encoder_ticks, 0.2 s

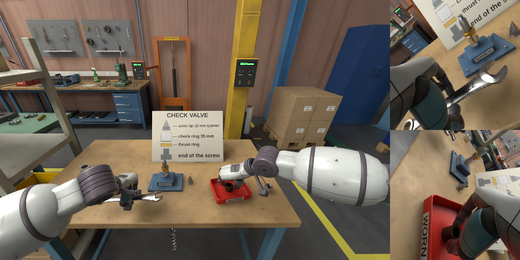R joints 108 46 -101 105 73 -35 -19, 742 -70 38, 34 -7 -94, 21 98 0, 14, tips 22 35 153, 23 83 154, 9 56 78. L joints 44 63 -30 132 31 -85 60, 593 327 52, 1 6 -100, -98 -20 -2, 7, tips 25 -39 133, 26 -77 135, 9 -55 79. Torso joints 465. Base. Camera 214 13 593, 88 13 -47, 14 -99 0
3280,2567,900,3241,2882,1647,1830,14,22,35,153,23,83,154,9,56,78,2553,2766,1708,3550,2400,1083,2731,7,25,-39,133,26,-77,135,9,-55,79,465,0,0,2048

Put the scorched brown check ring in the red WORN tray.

3277,2565,900,3239,2879,1649,1830,0,25,60,145,27,57,146,9,56,79,2554,2767,1709,3550,2401,1082,2731,0,27,-48,130,28,-67,130,9,-55,79,466,0,0,2048
